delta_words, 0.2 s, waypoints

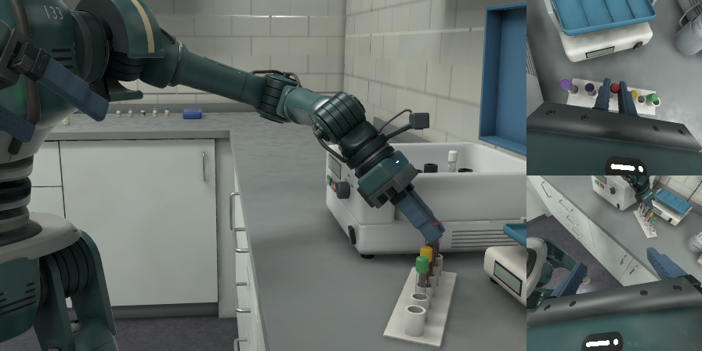R -209 74 563, 56 59 59, 82 -26 -51, 110. L 240 258 755, 62 73 -30, -43 0 -90, 15. Camera 361, 0 23 97, 100 0 0

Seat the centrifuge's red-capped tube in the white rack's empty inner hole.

L down 6 tipaway 0 close 6
